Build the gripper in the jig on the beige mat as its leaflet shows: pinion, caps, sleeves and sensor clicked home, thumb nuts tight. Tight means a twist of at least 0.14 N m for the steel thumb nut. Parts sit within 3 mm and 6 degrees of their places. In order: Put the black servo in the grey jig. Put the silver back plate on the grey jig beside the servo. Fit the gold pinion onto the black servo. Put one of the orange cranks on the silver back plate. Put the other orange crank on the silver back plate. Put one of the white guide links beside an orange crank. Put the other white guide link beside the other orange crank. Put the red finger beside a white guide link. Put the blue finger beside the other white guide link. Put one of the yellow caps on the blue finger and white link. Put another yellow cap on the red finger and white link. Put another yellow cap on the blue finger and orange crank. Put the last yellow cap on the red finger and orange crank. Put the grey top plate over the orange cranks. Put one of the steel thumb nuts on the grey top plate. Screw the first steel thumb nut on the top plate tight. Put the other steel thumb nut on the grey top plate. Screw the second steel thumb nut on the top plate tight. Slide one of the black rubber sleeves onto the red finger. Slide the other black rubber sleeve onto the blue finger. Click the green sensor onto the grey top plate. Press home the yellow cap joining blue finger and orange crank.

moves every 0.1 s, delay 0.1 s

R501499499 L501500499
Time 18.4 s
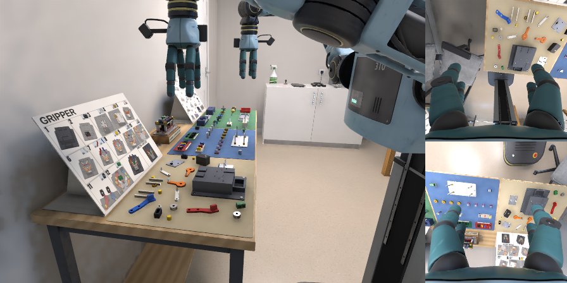C520 R532517484500600500494500400112t519434631i519566631m481566631r481434631e606461506 L485517386500600500506500600111t519566631i519434631m481434631r481566631e542485340

R501497499 L502497499
R501491499e498492499 L502492499e500493501
R501483499e498483499 L502483499e500484501
R502474499e498475499 L501474498e500476502
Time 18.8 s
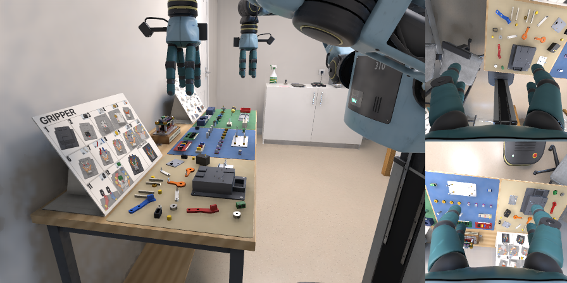C520 R532514484500600500494500400112t519434631i519566631m481566631r481434631e606459506 L485515386500600500506500600111t519566631i519434631m481434631r481566631e542483340

R502468498e499472498 L501467498e500472504
R502467498e498472498 L501467498e500472505
R501470499e498473499 L502470499e500473503
R501473499e498474500 L502474499e500474501
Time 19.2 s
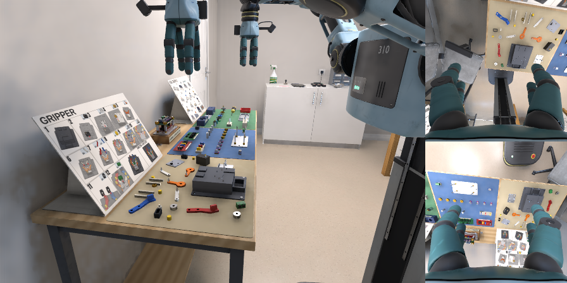C520 R532504484500600500494500400112t519434631i519566631m481566631r481434631e606450505 L485504386500600500506500600111t519566631i519434631m481434631r481566631e542473341

R501474499e498473500 L502474499e500474501
R501473499e498473499 L501473499e500474502
R501473499e498473499 L501473499e500474502
R501474499e498473500 L501475499e499475501
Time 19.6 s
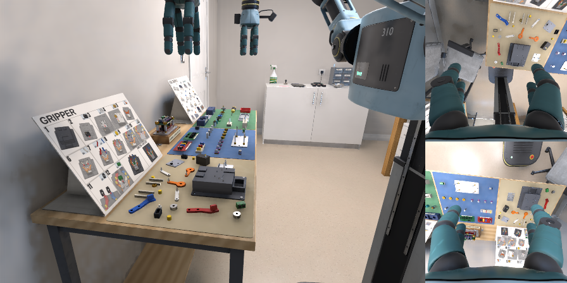C520 R532495484500600500494500400112t519434631i519566631m481566631r481434631e606441505 L485495386500600500506500600111t519566631i519434631m481434631r481566631e542464341

R501479499e498474501 L502480499e498476498
R502486499e498482501 L502487499e499484498
hold
L501498498
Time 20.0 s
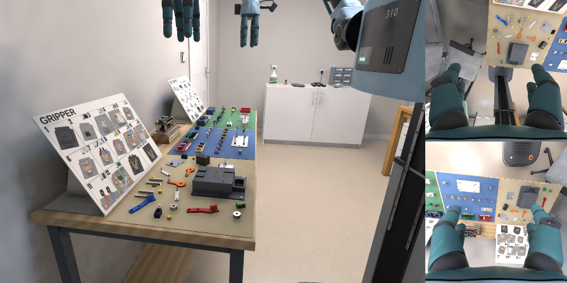C520 R532490484500600500494500400112t519434631i519566631m481566631r481434631e606434506 L485490386500600500506500600111t519566631i519434631m481434631r481566631e542458340

R501499499
hold
hold
hold
B501499505
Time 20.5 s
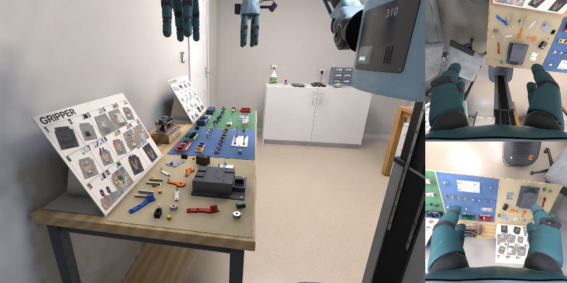C520 R532490484500600500494500400112t519434631i519566631m481566631r481434631e606434506 L484490386500600500506500600111t519566631i519434631m481434631r481566631e542457340

B503497515
B506494530
B509491544
B512489556
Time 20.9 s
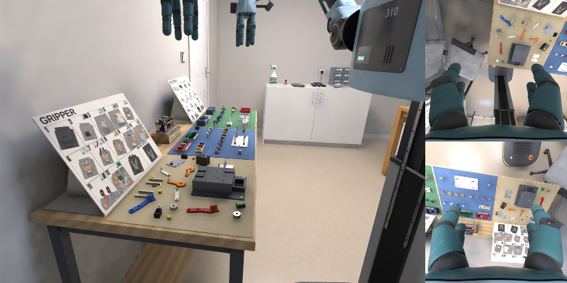C520 R524490479500600500501500400112t519434631i519566631m481566631r481434631e596434506 L484490378500600500499500600111t519566631i519434631m481434631r481566631e544457337

B514487566
B516486574
B517485578
B517484579
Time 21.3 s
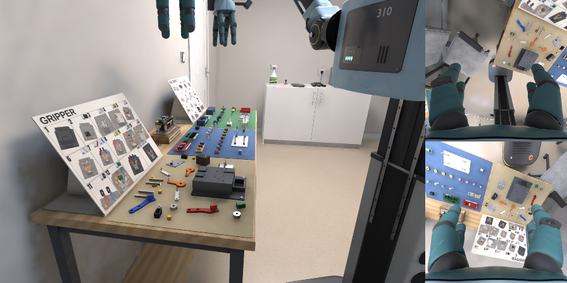C520 R506490466501600500519500402112t519434631i519566631m481566631r481434631e576434505 L484490359500600500481500598111t519566631i519434631m481434631r481566631e550457330

B516485578
B516486574
B514487566
B512489556
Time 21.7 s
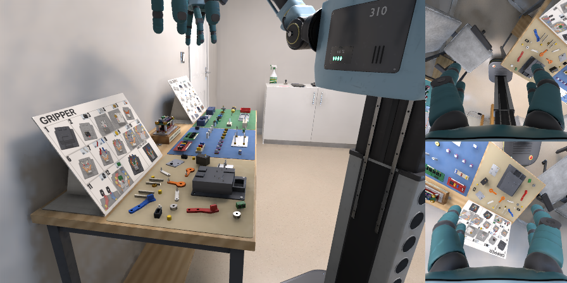C520 R488490444501600500539500408112t519434631i519566631m481566631r481434631e548434498 L490490335500600500461500592111t519566631i519434631m481434631r481566631e561457321

B509491544
B507494530
B503497516
hold
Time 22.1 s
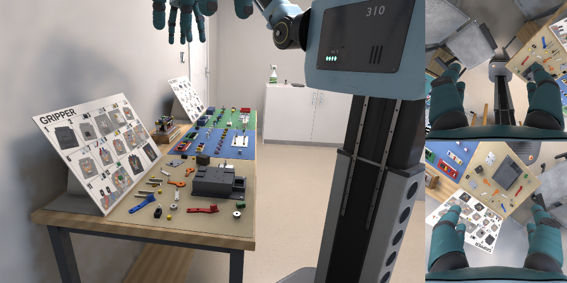C520 R480490431501600500550500413112t519434631i519566631m481566631r481434631e531434490 L495490323500600500450500587111t519566631i519434631m481434631r481566631e568457316

hold
hold
hold
hold
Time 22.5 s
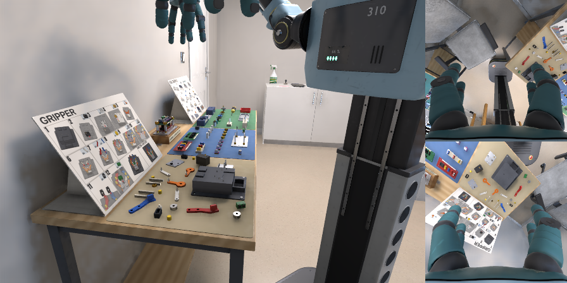C520 R481490431500600500550500413112t519434631i519566631m481566631r481434631e531434490 L495489323500600500450500587111t519566631i519434631m481434631r481566631e568457316

hold
hold
hold
hold
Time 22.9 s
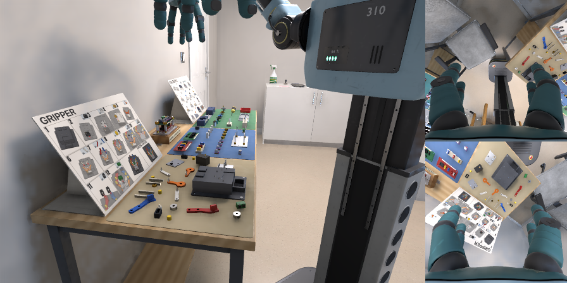C520 R481490431501600500550500413112t519434631i519566631m481566631r481434631e531434490 L495490323500600500450500587111t519566631i519434631m481434631r481566631e568457316

hold
hold
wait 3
R502494500
R503492501500498500500t500506500i500494500m500494500r500506500e496503501
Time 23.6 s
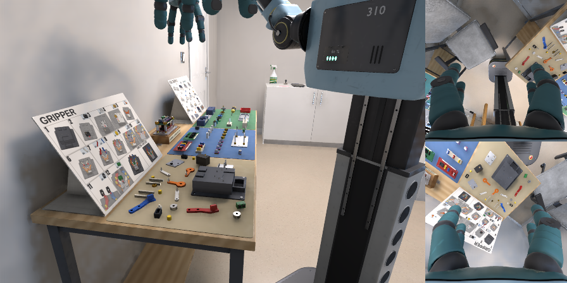C520 R481490431501600500550500413112t519434631i519566631m481566631r481434631e531434490 L495490323500600500450500587111t519566631i519434631m481434631r481566631e568457316

R503499505500488500500t500512500i500488500m500488500r500512500e494509508
R505511510500477500500t500512500e492517515
R506525516500463500500t500511500i500489500m500489500r500511500e492526523
R507533521500453500500t500511500i500489500m500489500r500511500e492534528
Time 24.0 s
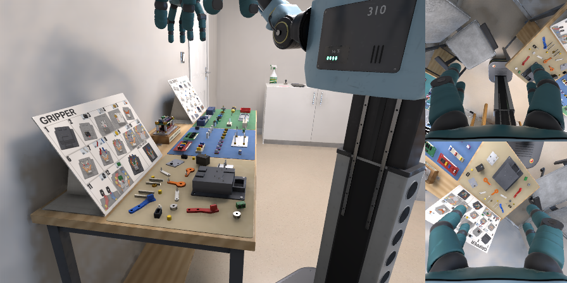C520 R481489433501600500559499419096t519445631i519556632m481556632r481444632e530437493 L495490323500600500450500587111t519566631i519434631m481434631r481566631e568457316

R508539524500444500500t500511495i500489498m500489498r500511498e492543532
R510542526501440500500t500511490i500489493m500489493r500511493e492550532
R510544527501438501500t500506491i500489488m500489488r500511488e494559532
R510543527501437501500t500505492i500495491m500495491r500505491e496569530
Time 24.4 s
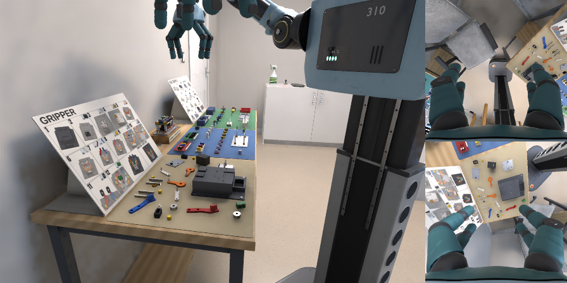C520 R484504442501600500597499476066t519460625i519542628m481542628r481458628e527456507 L495490323500600500450500587111t519566631i519434631m481434631r481566631e568457316

R510540523501436500500t500501499i500498498m500498498r500502498e502553522
R509535519501435500500t500506498i500493500m500493500r500507500e511523514
R508530517501435500500t500501498i500499497m500499497r500501497
R508527517501435501500t500504499i500493498m500493498r500507498
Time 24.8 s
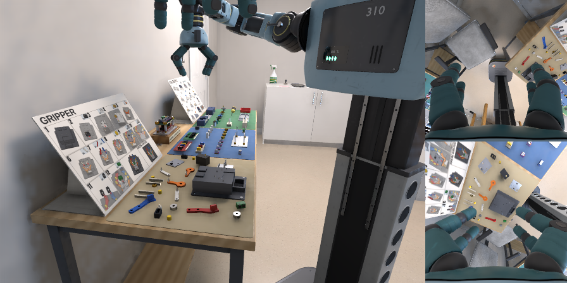C520 R486517449500600500587500549055t519465621i519536623m481536623r481464623e530467513 L495490324500600500450500587111t519566631i519434631m481434631r481566631e568457316

R508527518501435501500t500507498i500488496m500488496r500512496
R508529519500436501500t500498499i500502498m500502498r500498498
R508534522500436500500
R509540525500437500500
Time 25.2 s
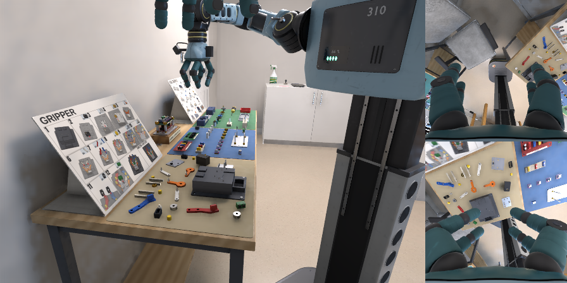C520 R488526454500600500537500593044t519469619i519529619m481529619r481471619e535464515 L495490323500600500450500587111t519566631i519434631m481434631r481566631e568457316

R509544527501437500500
R510547527500438500500
R510551525500441500500
R509555524500445501500
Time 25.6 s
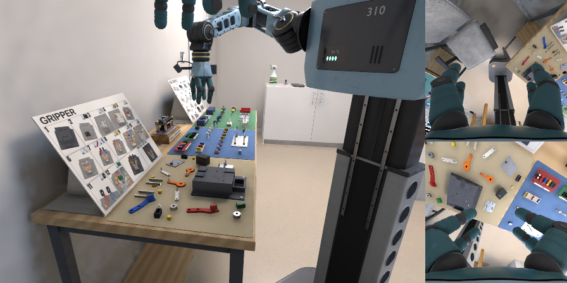C520 R490541463501600500465500594057t519464618i519536619m481536619r481464619e541461516 L495490323500600500450500587111t519566631i519434631m481434631r481566631e568457316

R507562520500455501500
R506568515500466501500
R504571509500479501500
R503571504501489501500
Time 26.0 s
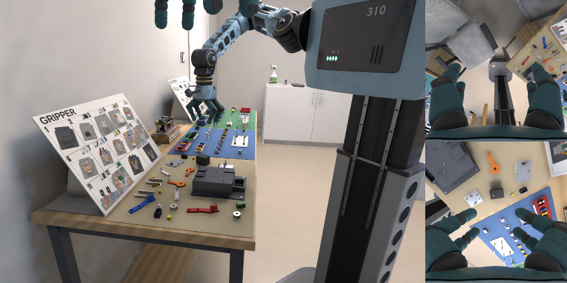C520 R493565471501600500418501557057t519464618i519536619m481536619r481463619e535466515 L495490323500600500450500587111t519566631i519434631m481434631r481566631e568457316

R502563501
R502553499500499501500
R502538499500500501500
R502525499
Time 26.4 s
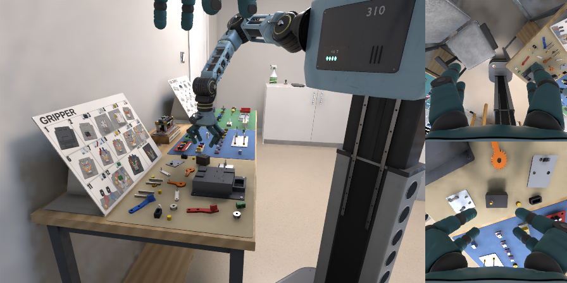C520 R493584472501600500414501552057t519464618i519536619m481536619r481463619e529476514 L495490323500600500450500587111t519566631i519434631m481434631r481566631e568457316

R501513499
R501505499
hold
hold
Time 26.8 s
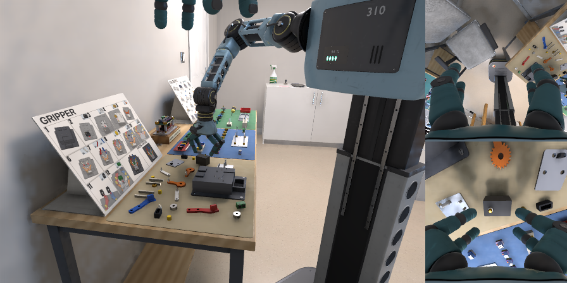C520 R493591472500600500415500552057t519464618i519536619m481536619r481463619e527481513 L495490323500600500450500587111t519566631i519434631m481434631r481566631e568457316

hold
R501499500
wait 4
R502498499
hold
hold
hold
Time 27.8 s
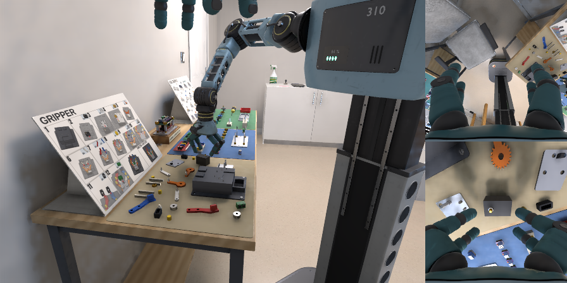C520 R493591472500600500415500552057t519464618i519536619m481536619r481463619e527481513 L495490323500600500450500587111t519566631i519434631m481434631r481566631e568457316

R501504501
R500510501
R500514501
R501513500t500508494i500492494m500492494r500508494
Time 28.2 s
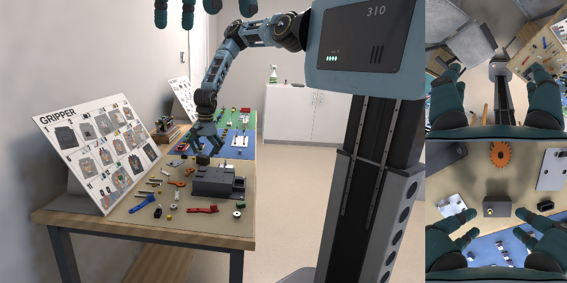C520 R493594472500600500415500552057t519464618i519536619m481536619r481463619e526483513 L495490323500600500450500587111t519566631i519434631m481434631r481566631e568457316

R501510501
R502508500t500507495
Rt500502498i500499500m500498498r500502498
Rt500503500i500495500m500495500r500505500
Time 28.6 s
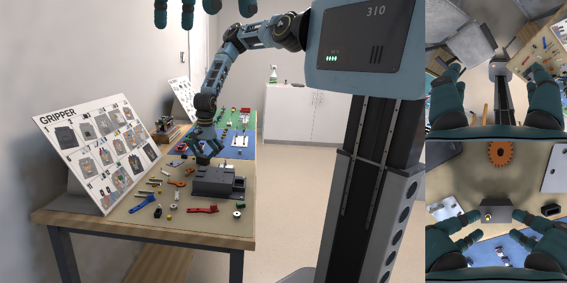C520 R493596472500600500415500552043t519471613i519530614m481529613r481471613e525485513 L495490323500600500450500587111t519566631i519434631m481434631r481566631e568457316

Rt500507498i500489496m500490497r500510497
Rt500509497i500483493m500486495r500514495
hold
Rt500510494i500484491m500493494r500507494
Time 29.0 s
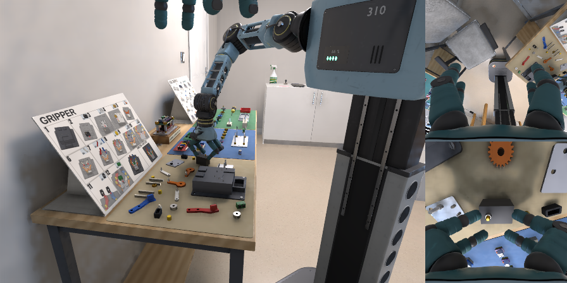C520 R493597472500600500415500552041t519472613i519529614m481517610r481483610e525485513 L495490323500600500450500587111t519566631i519434631m481434631r481566631e568457316

Rt500507495i500488493m500501498r500499498
Rt500506496i500491494m500505500r500495500
Rt500504498i500492496m500507503r500493503
R501499500t500503498i500493496m500506502r500494502
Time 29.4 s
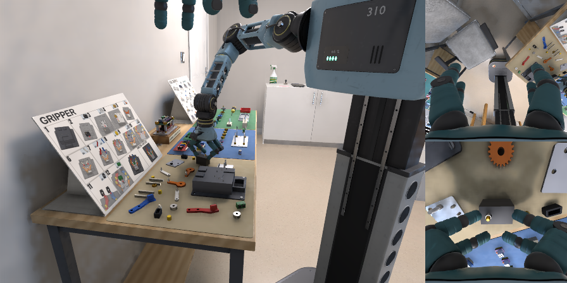C520 R493597472500600500415500552041t519473612i519529613m481518608r481482608e525485513 L495490323500600500450500587111t519566631i519434631m481434631r481566631e568457316

R501494500i500494496m500505502r500495502
R501488500t500503498
R502474499i500495497m500503501r500497501
R504464496500502501500
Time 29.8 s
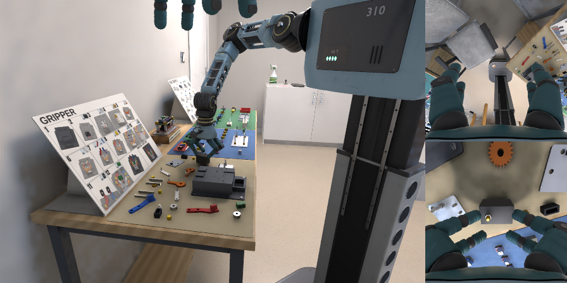C520 R493594472500600500415500552041t519472612i519529613m481524610r481476610e526483513 L495490323500600500450500587111t519566631i519434631m481434631r481566631e568457316

R513461482500509500500t500502498
R522466465500517500500
R532478451500527500500t500503498i500493496m500499500r500501500
R537489443500535500500t500504498m500498499r500502499
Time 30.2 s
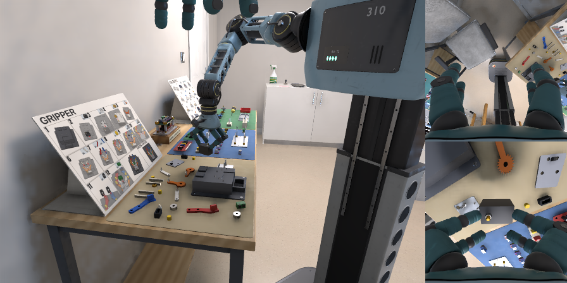C520 R499582463499600500424499565041t519472612i519530614m481525610r481475610e528477514 L495490323500600500450500587111t519566631i519434631m481434631r481566631e568457316

R538497441499542500500i500492495
R538499441499547500500
R538500441499549500500t500503498i500493496
R539500441499548500500i500494496m500501500r500499500e480557474
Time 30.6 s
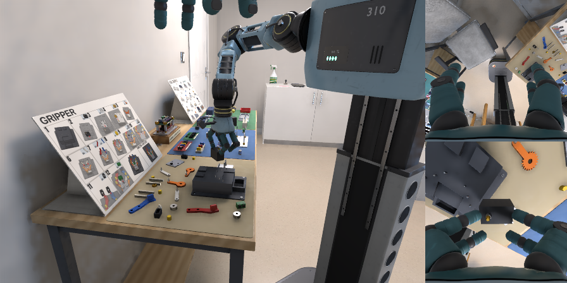C520 R511581443500600500467500594041t519472612i519529613m481523609r481477609e522491510 L495490323500600500450500587111t519566631i519434631m481434631r481566631e568457316

R539500441499542500500i500495496r500499501
R537502443499535500500m500502501r500498501
R530512454500524500500
R521522468500516500500i500496497
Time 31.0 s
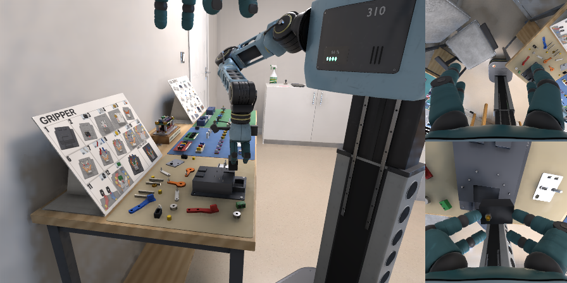C520 R522582426500600500507500600041t519472612i519529613m481524610r481476610e518507502 L495490323500600500450500587111t519566631i519434631m481434631r481566631e568458316

R512525483t500502498
R506520493t500503498i500493496m500498499r500502499
R503512499499501500500t500504498
Ri500492495r500503499
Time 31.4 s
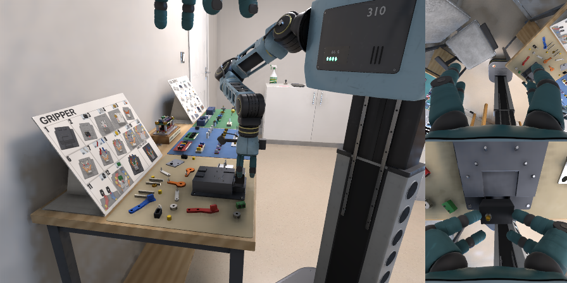C520 R526590420500600500517500599041t519472612i519530614m481524610r481476610e517519494 L495490323500600500450500587111t519566631i519434631m481434631r481566631e568457316

Ri500493496r500501500
Rt500503498i500494496m500501500r500499500
hold
Ri500495496m500502501r500498501
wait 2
R500500501i500496497
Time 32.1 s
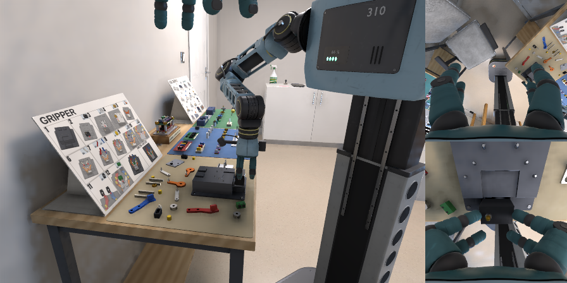C520 R526591420500600500517500599041t519472612i519529613m481525610r481476610e518519494 L495490323500600500450500587111t519566631i519434631m481434631r481566631e568458316

R498501501501499500500i500494496m500499500r500501500
R498502501t500504498i500492496m500498499r500502499
R499503501m500497499
R501503500m500498499
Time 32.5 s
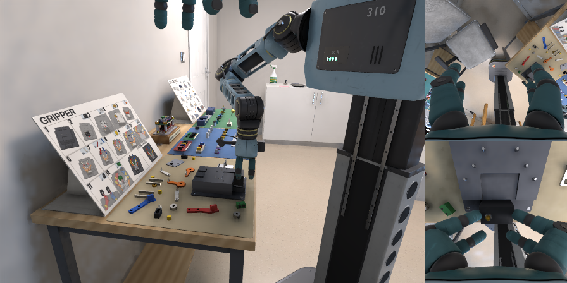C520 R525591420500600500516500599041t519472612i519529613m481524610r481477610e518519494 L495490323500600500450500587111t519566631i519434631m481434631r481566631e568458316

R502503500t500503498i500494496m500501500r500499500
hold
Ri500495496m500502501
Rr500499501
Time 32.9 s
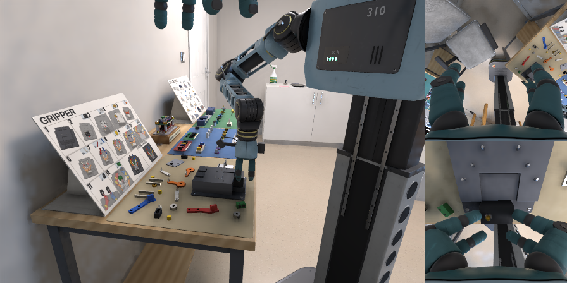C520 R525592420500600500516500599041t519472612i519530613m481525610r481476610e518519494 L495490323500600500450500587111t519566631i519434631m481434631r481566631e568458316

Rm500501501r500499501
hold
R501500500t500502498m500501500r500499500
R501502500t500504498i500493496m500498499r500502499
R501505500t500505497i500491495m500497498r500503498
R501506500
R501507500t500504498i500492496m500499500r500501500
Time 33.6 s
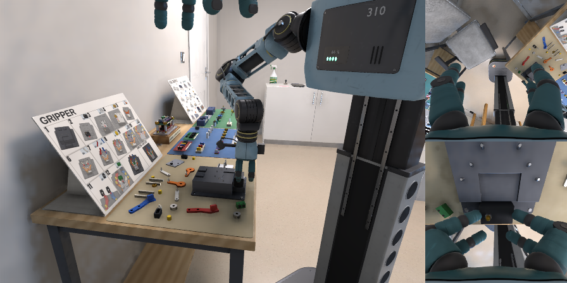C520 R525594420500600501516499599041t519472612i519529613m481523609r481478609e518520494 L495490323500600500450500587111t519566631i519434631m481434631r481566631e568458316

R501505500t500503498i500493496m500501501r500499501
R501504500i500494496
Rm500502501r500498501
Rt500502498i500495496
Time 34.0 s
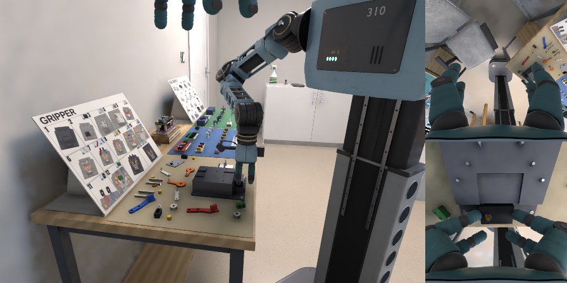C520 R525596420500600500516499599041t519472612i519530613m481523610r481477610e518520493 L495490323500600500450500587111t519566631i519434631m481434631r481566631e568458316

hold
Rm500501500r500499500
Rm500501500r500499500
hold
Rt500503498i500494496m500499500r500501500
Ri500493496r500502499
Rm500498499
hold
Ri500494496m500500499r500499500
Rt500502498i500496497m500501500r500499500
Rt500501499i500498499
R501498500t500499501i500502502
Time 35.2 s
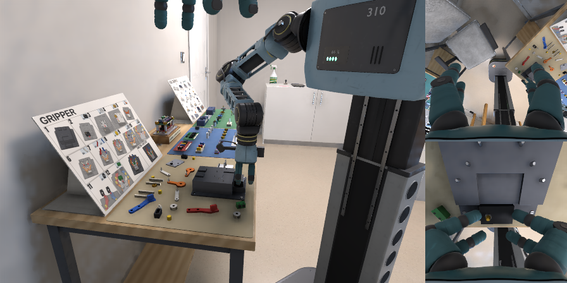C520 R525596420500600500516500599042t519472612i519530614m481524609r481476609e518520493 L495490323500600500450500587111t519566631i519434631m481434631r481566631e568458316

R501497500t500496503i500505504m500502501r500498501
R501497500t500493505i500508506m500504502r500497502
Rt500490508i500511511m500512509r500488509
Rt500494504i500504503
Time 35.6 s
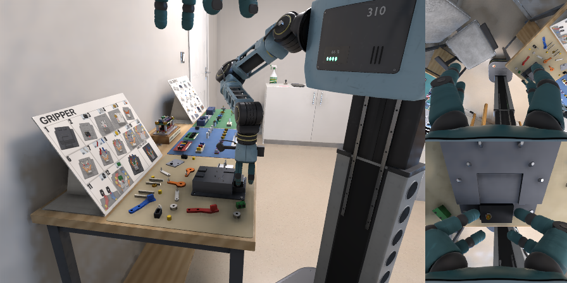C520 R525595420500600501516499599053t519467616i519536619m481526611r481474611e518520493 L495490323500600500450500587111t519566631i519434631m481434631r481566631e568458316

Rt500499501i500498498
hold
hold
R501494500
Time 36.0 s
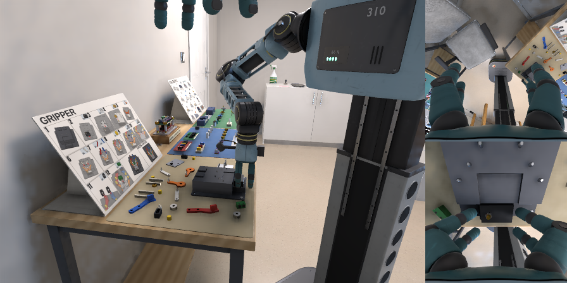C520 R525595420500600500516499599056t519464619i519536619m481536618r481464618e518520493 L495490323500600500450500587111t519566631i519434631m481434631r481566631e568458316

R501487501500501500500t500508494i500492494m500492494r500508494
R499478505500506500500t500511491i500489491m500488491r500511491
R497473511500513500500t500510492i500490492r500511492
R492477524500527500500t500508496i500491495m500491495r500509495
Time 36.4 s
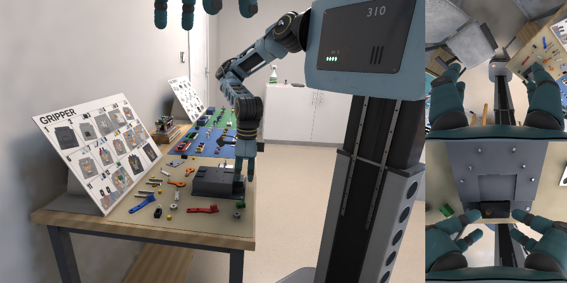C520 R525590421500600500520500598039t519473612i519528613m481528613r481472613e518518494 L495490323500600500450500587111t519566631i519434631m481434631r481566631e568458316

R488485537500541500500t500510499i500491498m500491498r500509498
R485494545500553500500t500507499i500491499m500490499r500509499
R485497547500559500500t500506499i500494499m500494499r500506499
R484499546500562500500t500501499i500499499m500499499r500501499
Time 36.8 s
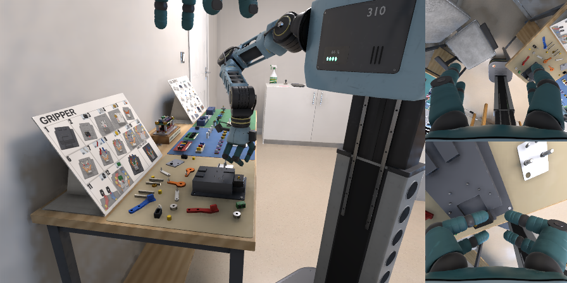C520 R520585435500600500570500572018t519483609i519517609m481517609r481483609e521503506 L495490323500600500450500587111t519566631i519434631m481434631r481566631e568458316

R484499546500563500500t500504498i500496497m500497497r500504497
R484500547500560500500t500501500i500499500m500499500r500501500
R484503547500555500500t500503499i500495498m500495498r500505498
R487511540501543500500t500504497i500492496m500492496r500508496
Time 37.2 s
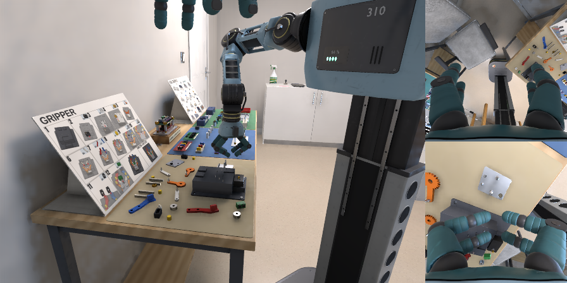C520 R514586451500600499600500509014t519485608i519515608m481515608r481485608e525485512 L495490323500600500450500587111t519566631i519434631m481434631r481566631e568458316

R491520529501531500500t500500501i500500501m500500501r500500501
R495522516501517500500t500498502
R498520507
hold
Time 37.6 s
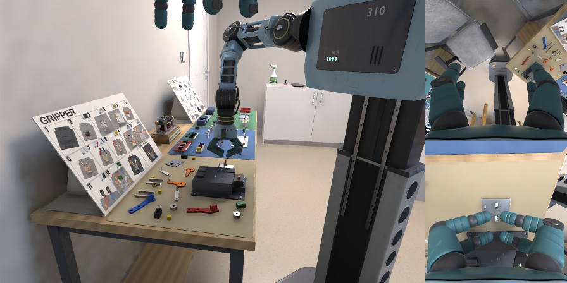C520 R511592459500600500598500481013t519485609i519514609m481514608r481486608e525485512 L495490323500600500450500587111t519566631i519434631m481434631r481566631e568458317

R502505500
hold
hold
hold
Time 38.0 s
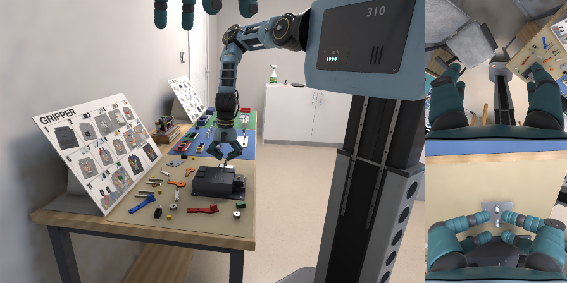C520 R511594459500600500598500481014t519485609i519515609m481515609r481485609e525486512 L495490323500600500450500587111t519566631i519434631m481434631r481566631e568458316

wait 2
R501503499
R502506499
R502510500
R502512500
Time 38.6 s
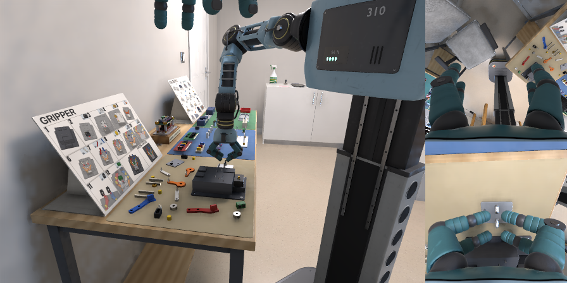C520 R512595459500600500598500481014t519485609i519515609m481515609r481485609e525487512 L495490323500600500450500587111t519566631i519434631m481434631r481566631e568458316

R502512500
R501510500t500505500i500495500m500495500r500505500
R501506500
R501504500t500505500i500495500r500505500
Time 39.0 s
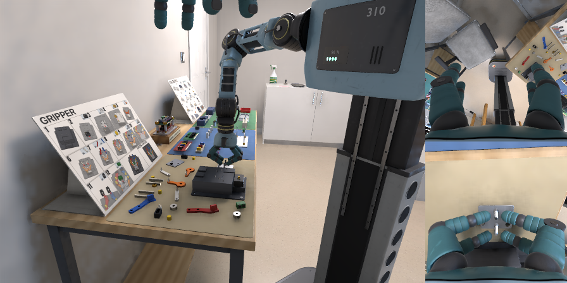C520 R512599459500600500598500481013t519486609i519514609m481514609r481486609e524490512 L495490323500600500450500587111t519566631i519434631m481434631r481566631e568458316

Rt500505500i500495500m500495500r500505500
Rt500505500i500495500m500495500r500505500
Rt500505500i500497500m500495500r500505500
R501499499t500502497i500497497m500497497r500503497
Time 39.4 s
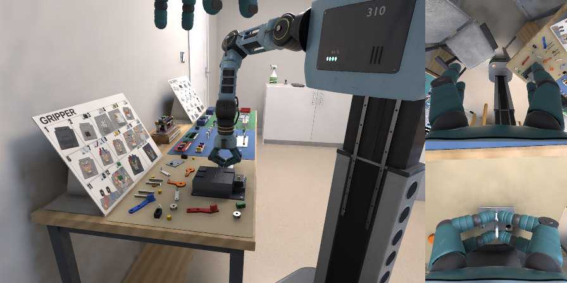C520 R512600459500600500598500481001t519492610i519509609m481509609r481492609e524491512 L495490323500600500450500587111t519566631i519434631m481434631r481566631e568458316

Rt500504495i500493494m500493494r500507494
Rt500506493i500489490m500490490r500510490
Rt500506495i500490492m500490492r500509492
Rm500491493
